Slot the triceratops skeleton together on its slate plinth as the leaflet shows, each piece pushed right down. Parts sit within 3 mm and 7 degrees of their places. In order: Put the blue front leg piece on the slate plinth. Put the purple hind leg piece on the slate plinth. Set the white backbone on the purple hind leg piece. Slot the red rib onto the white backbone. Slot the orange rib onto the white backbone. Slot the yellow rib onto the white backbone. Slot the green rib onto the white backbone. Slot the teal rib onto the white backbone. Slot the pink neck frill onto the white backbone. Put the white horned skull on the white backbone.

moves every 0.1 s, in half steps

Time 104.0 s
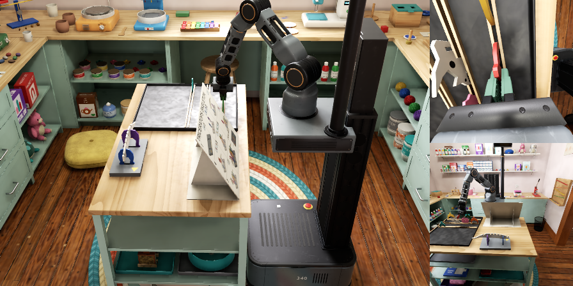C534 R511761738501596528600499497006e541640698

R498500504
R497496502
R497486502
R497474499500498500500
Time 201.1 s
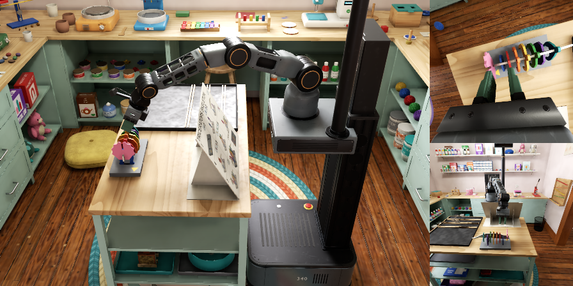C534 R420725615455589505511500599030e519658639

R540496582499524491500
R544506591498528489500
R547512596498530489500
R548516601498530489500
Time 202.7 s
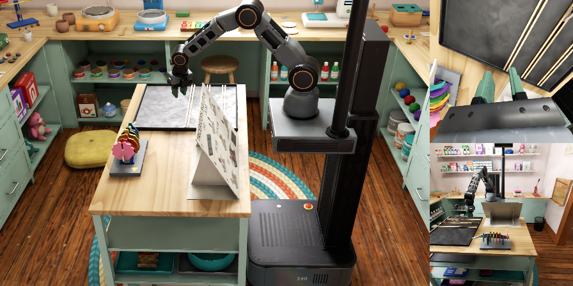C534 R463733696490598515585500553030e533635673

R548516598491532494500
R547516596492532496500
R547514596492530496500
R548514598491530497500
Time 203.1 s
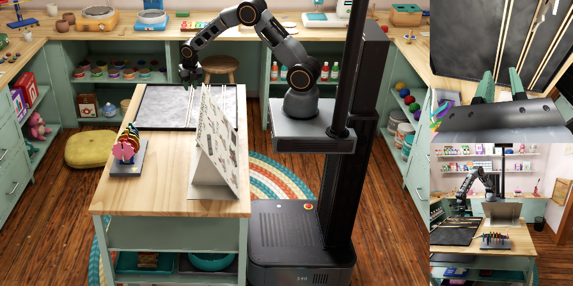C534 R474735717496599510595500532030e536637684

R546516595491530497500
R544520589492528496500
R538518580493526497500
R534518571494522499500
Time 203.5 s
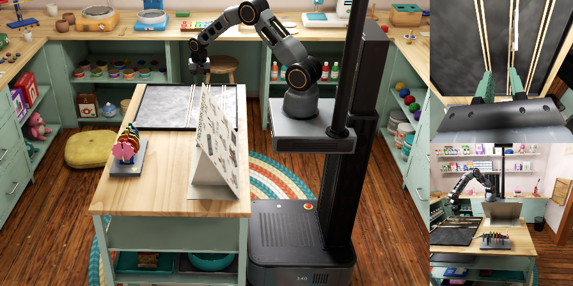C534 R484739735500600504599500512030e538640695

R528518558494518499500
R523516547496516501500
R517512532497512499500
R515508519500508500500
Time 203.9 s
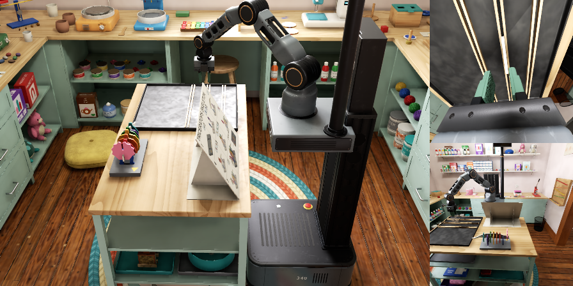C534 R489742746500600500600500500030e540643700

R510508508500504500500
R502510506
hold
hold
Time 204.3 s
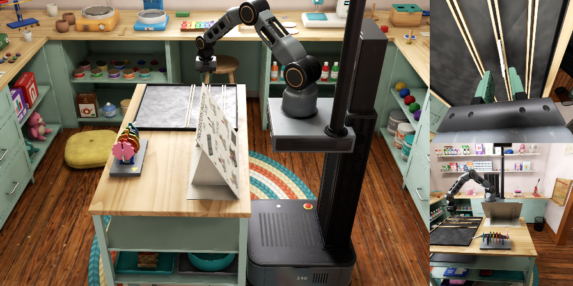C534 R490743747500600500600500498030e541644702

hold
hold
hold
hold
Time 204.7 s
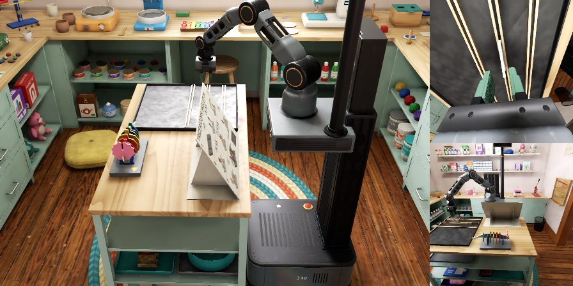C534 R490743747500600500600500498030e541643701

hold
hold
R502502499
R503502501
hold
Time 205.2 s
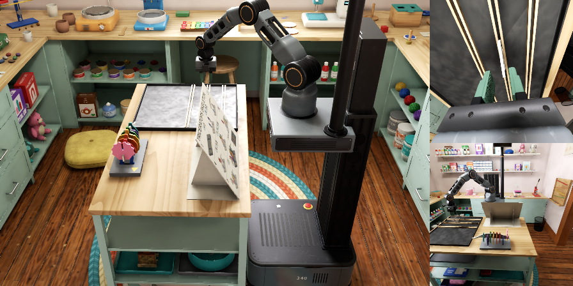C534 R490743747500600500600500498030e541643701

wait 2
R500504500
R501506502
R501512502
R502516503
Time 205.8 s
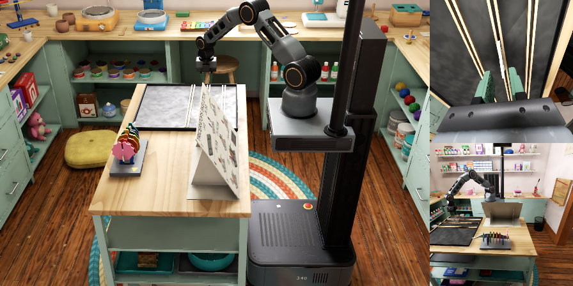C534 R491743747500600500600500498030e541643702

R502516503
R502514503
R501512502500502500500
R499510503
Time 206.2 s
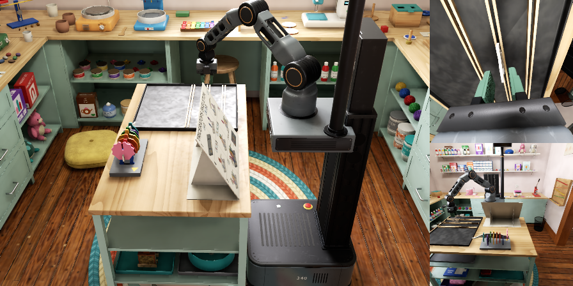C534 R491746748500600500600500497030e540645702

hold
hold
R500502500
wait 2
R500506500
R500510500
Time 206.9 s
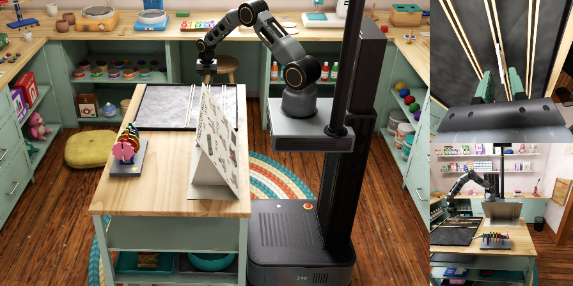C534 R491747748500600500600500497030e540645703

R498518501
R497524499
R497530499
R498534501498498501500
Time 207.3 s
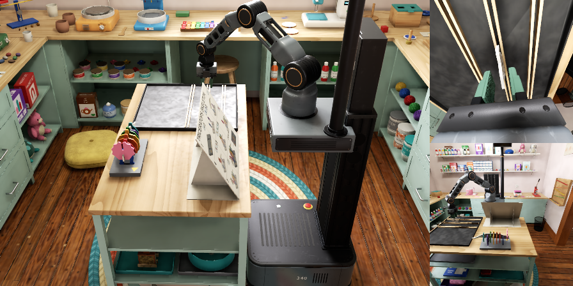C534 R491751748500600500600500497030e539647704

R498538501
R498536501500500500500
R500532500
R500526500500500500493
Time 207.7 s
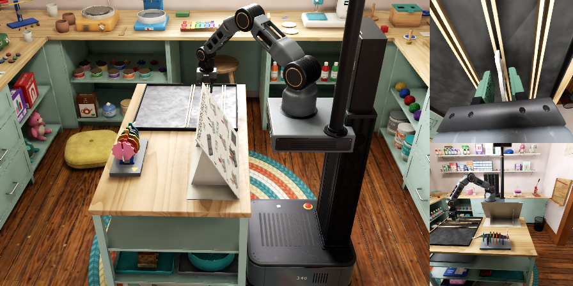C534 R491757748500600499600500498030e537652706

R501518502
R501512502500500500493
hold
R500504500500500500493
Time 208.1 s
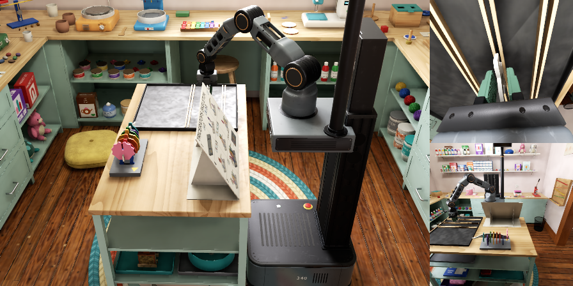C534 R491761748500600499600500498023e536653706

hold
R498504501500500500494
hold
R498502501500500500497
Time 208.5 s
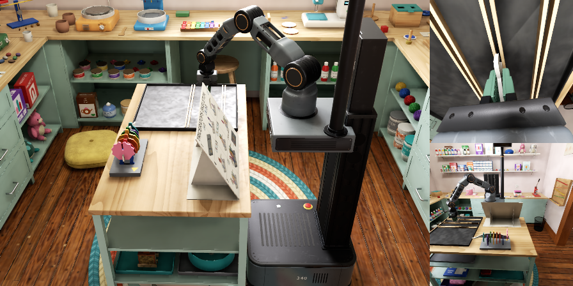C534 R491761748500600499600500498009e536653706

R500502500
R500502500500500500497
hold
hold
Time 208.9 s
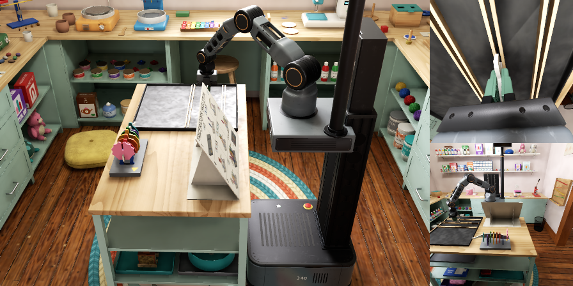C534 R491761748500600499600500498006e536653706

R498498501
R500494500
R503484501
R506476501
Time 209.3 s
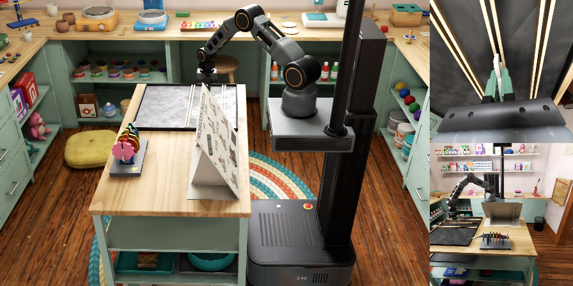C534 R491758748500600499600500498006e537652706

R512464504
R522456507
R531446510500498500500
R540438509
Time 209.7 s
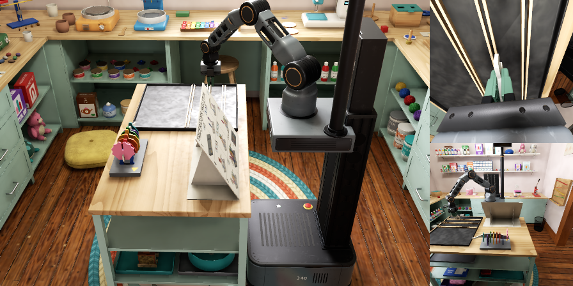C534 R497747749500600499600500499006e542644704

R550430512499496498500
R559424515501496497500
R566424518501496497500
R573424518500496500500
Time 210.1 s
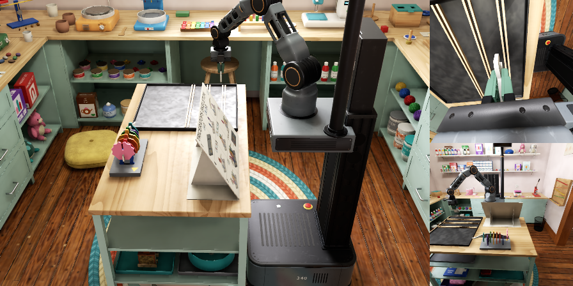C534 R510730752500600500600500502006e552633700

R573428518500496500500
R569432518
R559444515501496497500
R551452514
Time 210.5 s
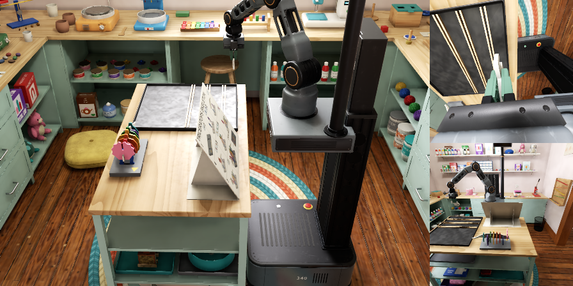C534 R524716755500600501600500504006e563625695

R540464512
R531472510499498498500
R521482510
R511490509
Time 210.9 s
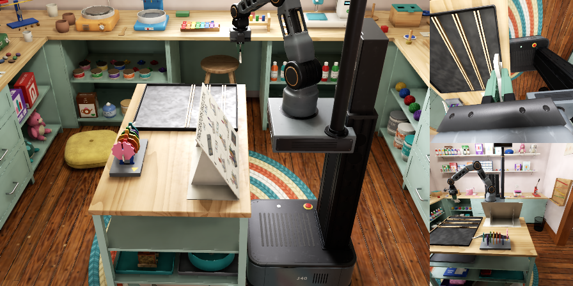C534 R531710756501600500600499505006e567622692

R503500508500500500500
hold
R493506507
hold
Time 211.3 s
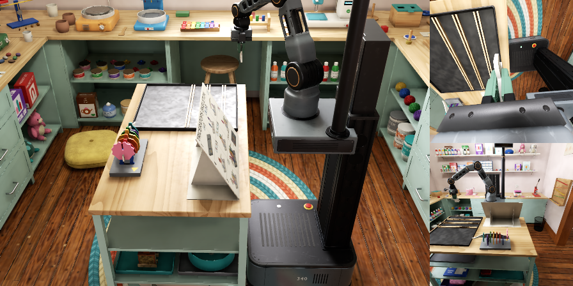C534 R531709756500600501600499505006e567623693

hold
hold
R498502504
R496502505
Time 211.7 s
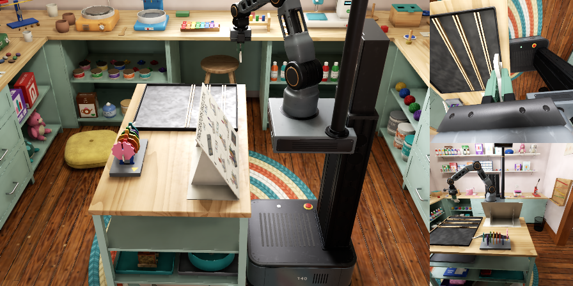C534 R531710757501600500600499505006e567623694

hold
hold
hold
B499500502
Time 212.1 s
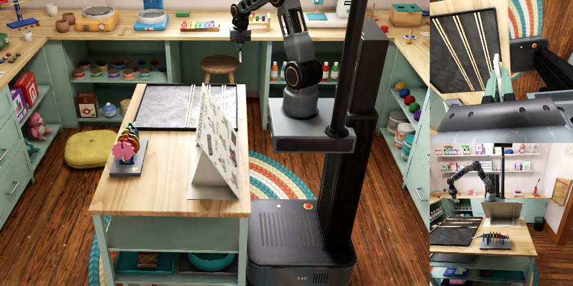C534 R530710757501600500600499505006e567623693

B495500508
B488500519
B481499532
R503500493 B474499543
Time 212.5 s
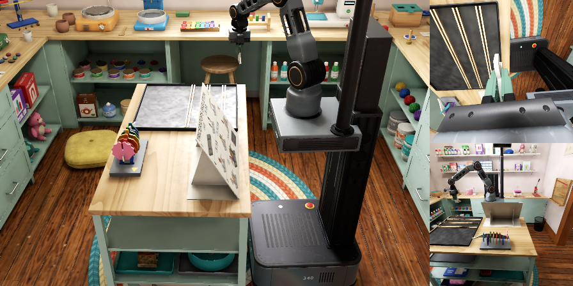C534 R529710753501600500599499512006e571622691

B468499551
B462498559
B458497567
R493506505 B454497574
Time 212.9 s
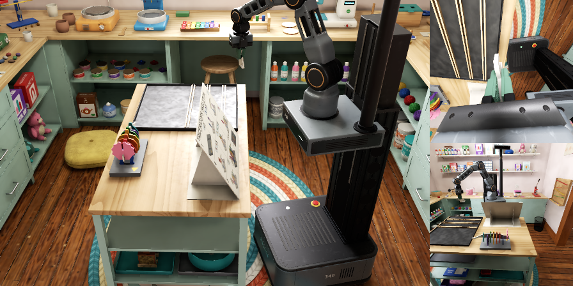C534 R531710738500600501595499530006e581622686

B453497575
B451496579
R484504491 B450496580
B451496576
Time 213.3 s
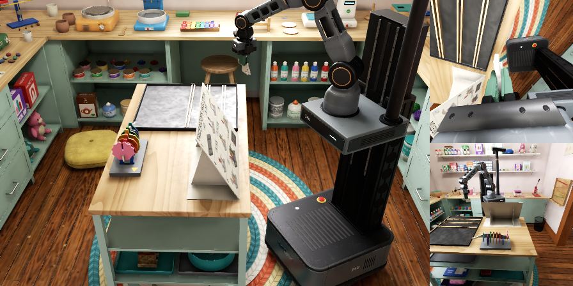C534 R535710721500600501586499552006e595623682

B453497573
B455497570
B459497563
B463498558
